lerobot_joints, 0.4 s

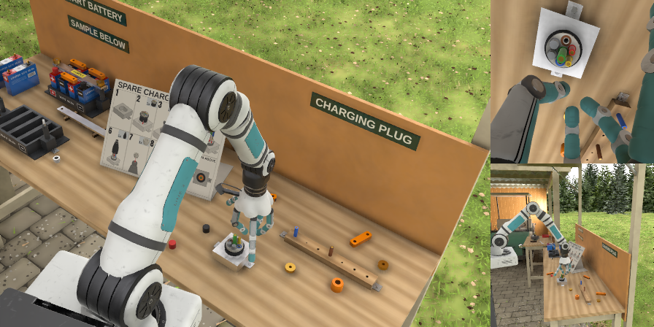R joints 10 41 106 0 33 44, 565 -87 118, 0 0 -100, 60 -80 0, 21, tips 0 -18 146, 107 -35 134, 11 15 147, -11 15 147, -110 -36 132. Torso joints 831. Base. Camera -404 -348 1207, 73 22 -65, 33 -94 5
{"j1.pos": 9.8, "j2.pos": 41.0, "j3.pos": 106.3, "j4.pos": -0.2, "j5.pos": 32.7, "j6.pos": 43.8, "grip.pos": 13, "thumb_x.pos": 0.0, "thumb_y.pos": -18.0, "thumb_z.pos": 146.4, "index_x.pos": 106.9, "index_y.pos": -34.9, "index_z.pos": 134.2, "middle_x.pos": 10.7, "middle_y.pos": 14.6, "middle_z.pos": 146.8, "ring_x.pos": -11.2, "ring_y.pos": 15.1, "ring_z.pos": 147.0, "little_x.pos": -109.6, "little_y.pos": -35.7, "little_z.pos": 132.2, "t1.pos": 831.3, "forward.pos": 0.0, "left.pos": 0.0, "turn_left.pos": 0.0}

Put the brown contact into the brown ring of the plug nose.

{"j1.pos": 18.8, "j2.pos": 47.8, "j3.pos": 94.9, "j4.pos": 0.1, "j5.pos": 37.2, "j6.pos": 19.9, "grip.pos": 13, "thumb_x.pos": 0.0, "thumb_y.pos": -18.1, "thumb_z.pos": 146.4, "index_x.pos": 112.3, "index_y.pos": -36.7, "index_z.pos": 129.8, "middle_x.pos": 10.7, "middle_y.pos": 14.8, "middle_z.pos": 146.9, "ring_x.pos": -11.3, "ring_y.pos": 15.3, "ring_z.pos": 147.0, "little_x.pos": -112.6, "little_y.pos": -36.7, "little_z.pos": 129.3, "t1.pos": 831.3, "forward.pos": 0.0, "left.pos": 0.0, "turn_left.pos": 0.0}
